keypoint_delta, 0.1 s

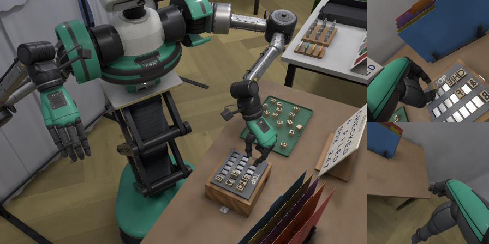R -290 589 561, 0 100 -1, 48 0 -88, 96, tips 15 -12 123, 21 106 124, 4 106 125, -13 107 122, -28 104 102. L 181 799 651, -16 99 -3, -73 -10 67, 6, tips 15 -32 124, 16 -61 126, 7 -45 63, -10 -43 56, -22 -42 51. Base. Camera 954, -3 70 72, 100 5 0

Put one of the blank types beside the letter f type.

R500500500500499500500499500t500500500i500500500m500500500r500500500 L453509480501500487495499499t501489497i502512496m500500500r500500500l500500500
